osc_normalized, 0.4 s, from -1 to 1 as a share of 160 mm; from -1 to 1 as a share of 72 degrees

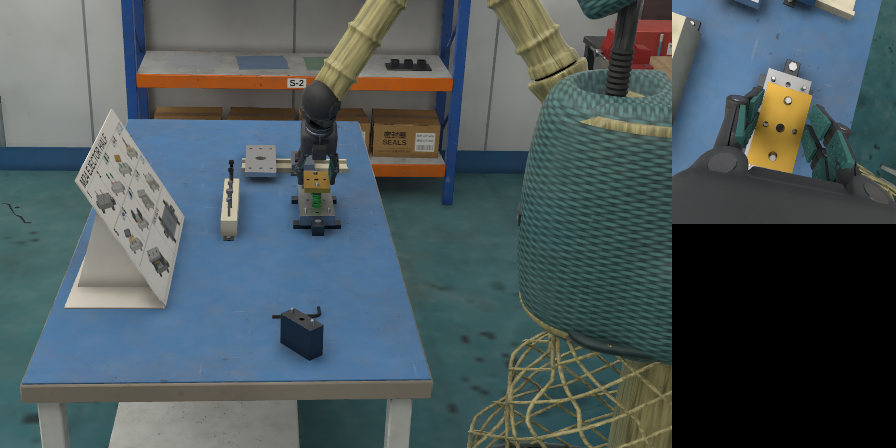R 661 -250 102, 10 -43 -90, -97 -23 0, 60. Base. Camera 320 1801 922, 13 -90 -42, -99 -16 3

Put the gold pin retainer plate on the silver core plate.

[0.003, 0.002, -0.053, 0.000, 0.000, 0.000, 0.11, 0.000, 0.000, 0.000]
